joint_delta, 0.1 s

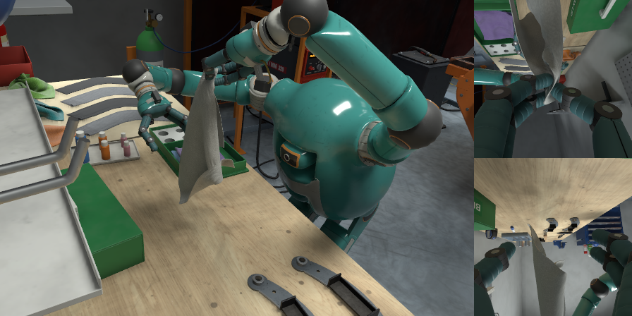R joints 90 72 -35 97 -50 70 47, 525 -102 157, 0 85 -53, -100 1 1, 89, tips 0 -54 145, 12 53 146, -12 53 147. L joints 149 68 -77 65 -38 83 40, 542 91 398, 15 -76 -63, 97 0 24, 0, tips 0 6 143, 12 -8 146, -12 -7 145. Torso joints 374. Base. Camera 978 697 654, -56 -66 -51, -79 61 7

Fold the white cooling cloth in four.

R500500500500500500500501t500500500i500500500m500500500 Lt500493497i500507497m500505498
